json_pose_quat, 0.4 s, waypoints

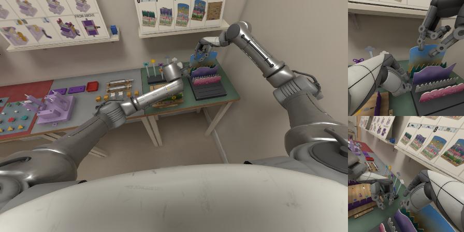R 743 -218 196, -1 35 -94, 74 63 23, 4, tips 16 36 134, 17 65 135, 7 47 80, -11 43 71. L 725 -166 99, 15 -60 -79, -99 -15 -8, 3, tips 16 -37 135, 17 -65 135, 7 -47 80, -11 -43 71. Base. Camera 124 -10 619, 50 -5 -86, -11 -99 0
{"right": {"position": [0.743, -0.218, 0.196], "rotation": [0.075, -0.399, -0.899, -0.161], "gripper": 0.004, "thumb": [0.016, 0.036, 0.134], "index": [0.017, 0.065, 0.135], "middle": [0.007, 0.047, 0.080], "ring": [-0.011, 0.043, 0.071]}, "left": {"position": [0.725, -0.166, 0.099], "rotation": [0.182, 0.707, -0.628, 0.270], "gripper": 0.003, "thumb": [0.016, -0.037, 0.135], "index": [0.017, -0.065, 0.135], "middle": [0.007, -0.047, 0.080], "ring": [-0.011, -0.043, 0.071]}, "base": [0.000, 0.000, 0.000]}

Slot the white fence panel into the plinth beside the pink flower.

{"right": {"position": [0.743, -0.217, 0.197], "rotation": [0.074, -0.401, -0.899, -0.160], "middle": [0.007, 0.047, 0.079]}, "left": {"position": [0.728, -0.192, 0.080], "rotation": [0.175, 0.711, -0.623, 0.277], "index": [0.017, -0.065, 0.136]}}
